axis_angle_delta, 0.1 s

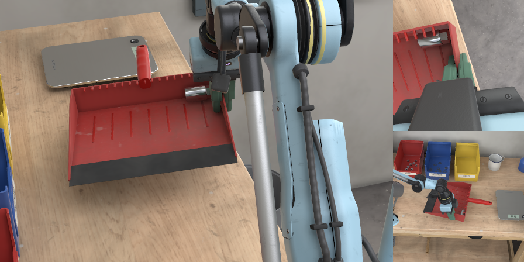R 326 -428 92, 13 -24 -96, -81 -59 4, 7. Camera -83 372 656, 41 -71 -57, -87 -49 -1

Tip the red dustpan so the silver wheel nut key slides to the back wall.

position: -0.1 0.0 -0.2; rotation: 0.61 -0.79 -0.02 1.7; gripper: 0.0
